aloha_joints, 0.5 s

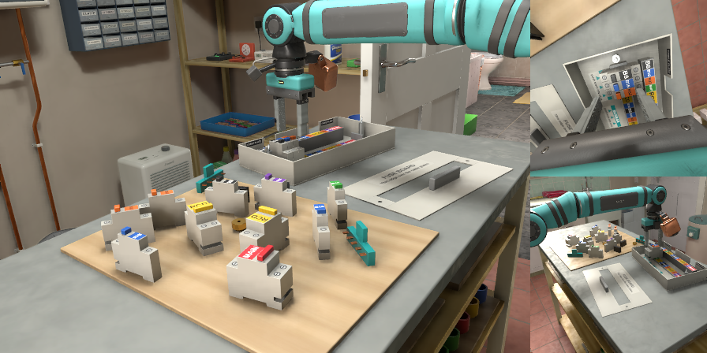R joints -2 26 65 0 88 101, 915 36 97, 0 0 -100, 99 -15 0, 61. Base. Camera 235 829 377, 65 -67 -35, -73 -68 -6
[-0.043, 0.452, 1.142, -0.003, 1.543, 1.766, 0.56, 0.000, 0.000, 0.000]

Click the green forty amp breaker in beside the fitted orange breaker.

[-0.135, 0.287, 1.353, -0.005, 1.498, 2.080, 0.56, 0.000, 0.000, 0.000]
